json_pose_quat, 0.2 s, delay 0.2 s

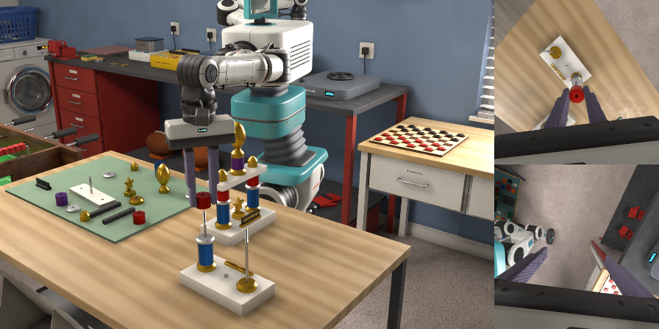R 138 -507 1093, 0 0 -100, 0 -100 0, 128. L -150 752 1050, 0 0 -100, 72 69 0, 31. Base. Camera -684 1619 1506, 42 -84 -35, -90 -44 -1
{"right": {"position": [0.138, -0.507, 1.093], "rotation": [0.000, 1.000, 0.000, 0.000], "gripper": 0.128}, "left": {"position": [-0.150, 0.752, 1.050], "rotation": [0.001, 0.393, 0.920, -0.001], "gripper": 0.031}, "base": [0.000, 0.000, 0.000]}

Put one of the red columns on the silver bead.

{"right": {"position": [0.138, -0.506, 1.093]}, "left": {"position": [-0.149, 0.752, 1.037], "gripper": 0.000}}
